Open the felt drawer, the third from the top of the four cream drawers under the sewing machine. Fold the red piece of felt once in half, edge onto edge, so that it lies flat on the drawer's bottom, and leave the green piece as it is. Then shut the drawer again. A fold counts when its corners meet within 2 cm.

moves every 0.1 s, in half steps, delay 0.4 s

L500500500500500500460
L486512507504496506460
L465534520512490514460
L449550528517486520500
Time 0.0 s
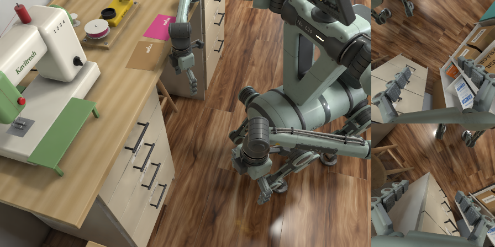C553 R484709455500600500544500410116e494662539 L529700345500600500545500411116e614651339

L440556533518484523500
L438558534520482526461
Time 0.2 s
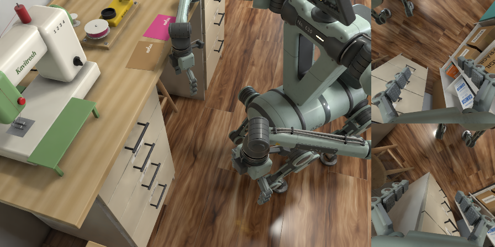C553 R484709455500600500544500410116e494662539 L530700345500600500545500411116e614651339

L437560536521482526500
L438558534521482526500
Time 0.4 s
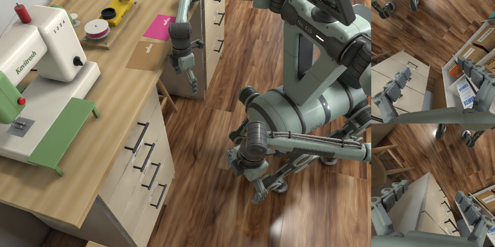C553 R484709455500600500544500410116e494662539 L524705348493600506549508413113e613653338

L438558534521480526500e498532499
L438558534521480526500
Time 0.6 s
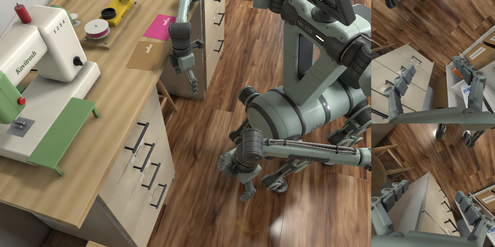C553 R484709455500600500544500410116e494662539 L520710351487599510552516416097e612656338

L437560536521482526500
L436560534520482526500
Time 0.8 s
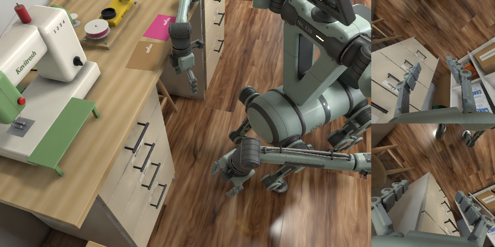C553 R484709455500600500544500410116e494662539 L511718356474595519557530423070e612660338

L436558534519482528500
L438556534521480528500
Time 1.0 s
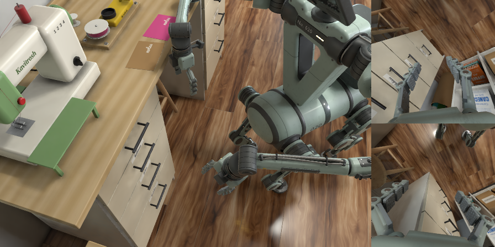C553 R484709455500600500544500410116e494662539 L504725360464590524559542431070e611664338

L438558534521480526500
L438558534520482526500e474552515
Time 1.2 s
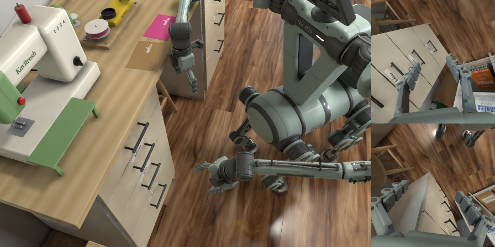C553 R484709455500600500544500410116e494662539 L499730363457586528559550437070e610669338

L438558534520482526500e470556520
L438558533521480526500e469568526
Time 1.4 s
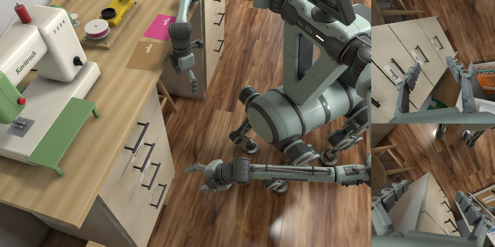C553 R484709455500600500544500410116e494662539 L490738368444577531557563447070e608674339

L438558534521480526500
L441554531518482525500
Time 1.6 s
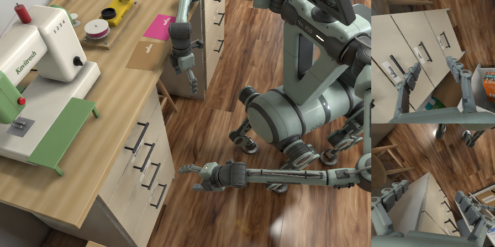C553 R484709455500600500544500410116e494662539 L485743371437571532555570454070e605680340

L446550529517484522500
L458540521513488516500
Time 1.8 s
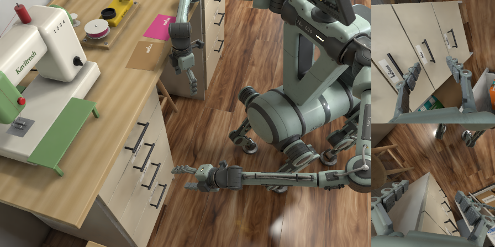C553 R484709456500600500544500410116e494662539 L476751376427560533550580466070e602686342

L475528513508490512500
L487514505
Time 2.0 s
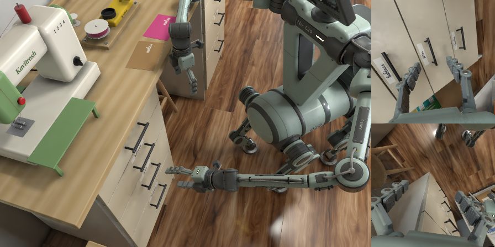C553 R484709455500600500544500410116e494662539 L470757380420550532544586477070e599695346

L496506500501498503500
hold
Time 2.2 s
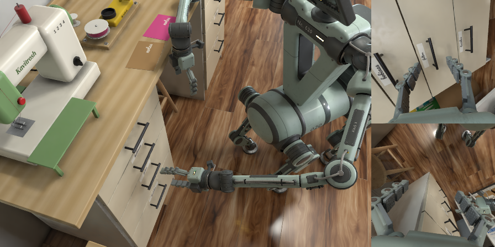C553 R484709455500600500544500410116e494662539 L465760382415543531540590483070e597706352

hold
L497502503500500500460
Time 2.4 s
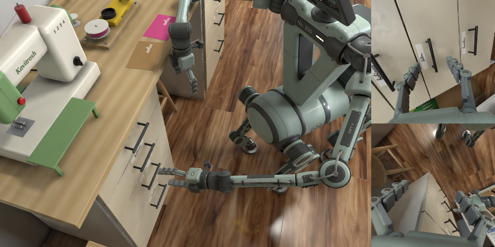C553 R484709455500600500544500410116e494662539 L462764384412538529536592488070e596714357

L475510507500498500460
L453518513500498500460
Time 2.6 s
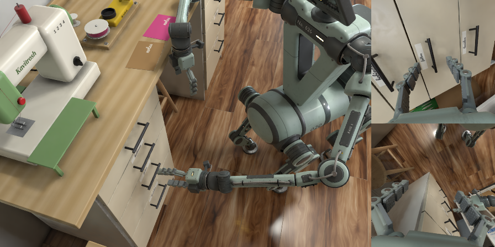C553 R484709456500600500544500410116e494662539 L462764384412537529536593488070e596716359

L447520517
L458518512
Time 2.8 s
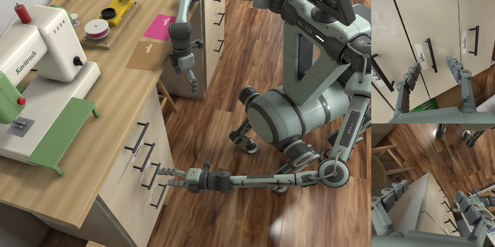C553 R484709456500600500544500410116e494662539 L462765384412537529536593488070e596716359

L475512509
L488506503
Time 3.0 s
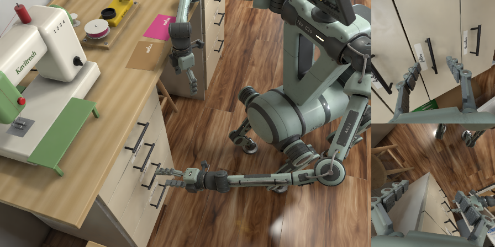C553 R484709456500600500544500410116e494662539 L458766385412537529535593488070e594717361

L496500500500500500460
L499500497500500500460
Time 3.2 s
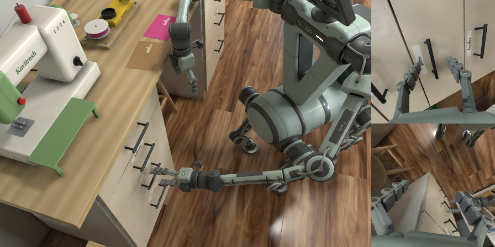C553 R484709455500600500544500410116e494662539 L454768387412537529535593488070e589720366

L500500500500500500463
hold
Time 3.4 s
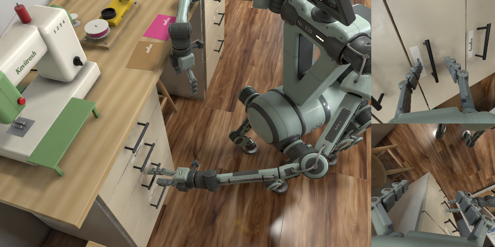C553 R484709455500600500544500410116e494662539 L450769388412537528535593488057e586721370

hold
hold
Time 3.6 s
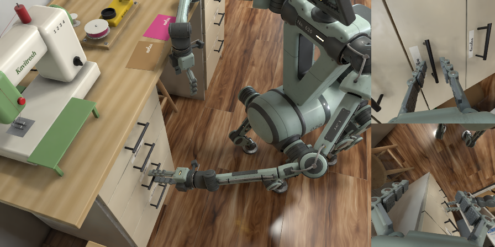C553 R484709455500600500544500410116e494662539 L450769388412537529536593488031e585721370

hold
hold
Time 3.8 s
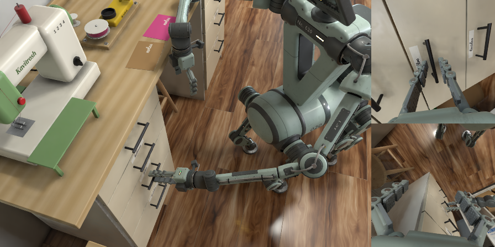C553 R484709456500600500544500410116e494662539 L450769388412537529536593488029e585721371

L518500494499500497500
L546500485499500493500
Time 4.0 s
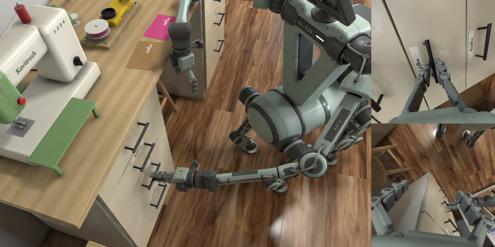C553 R484709456500600500544500410116e494662539 L450769388412537529535593488009e585721371

L576498476498500488500
L595498471497500486500
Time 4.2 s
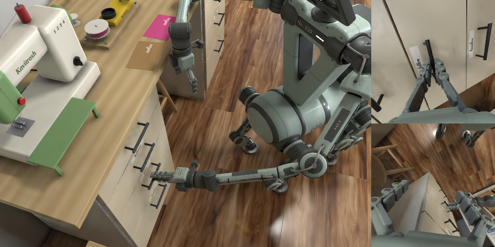C553 R484709456500600500544500410116e494662539 L450769388412537529535593488009e585721371

L605498468495500485500
L607498467496502483500
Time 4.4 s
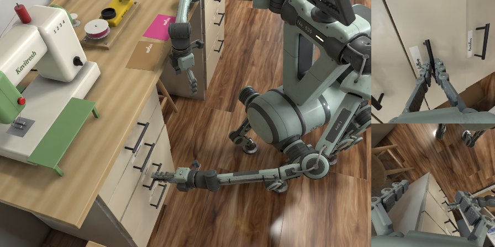C553 R484710455500600500544500410116e494662539 L452769387412539528537592488009e586720369

L607500469496502483500
L606500471496500483500
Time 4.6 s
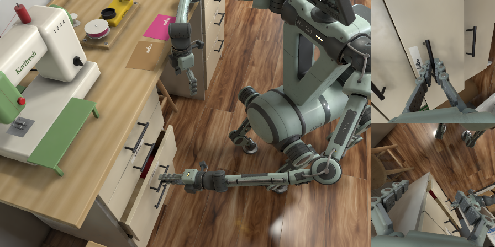C553 R484710455500600500544500410116e494662539 L459769385413541528539591487009e592716361

L607500469497500481500
L606500471495500481500
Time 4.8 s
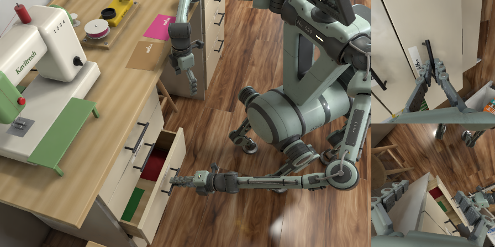C553 R484710455500600500544500410116e494662539 L470769381415546526544589486009e598705351

L604500470494500482500
L604500470494500482500
